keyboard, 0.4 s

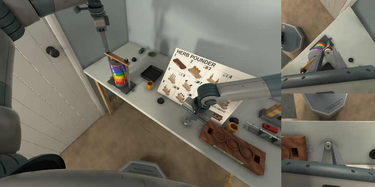R 263 610 267, 0 100 0, -69 0 72, 26. L -202 363 621, 0 100 0, -31 0 95, 37. Base. Head 8 52. Camera 625, 0 79 61, 100 0 0

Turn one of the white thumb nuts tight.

R> x5 L> q5 x14
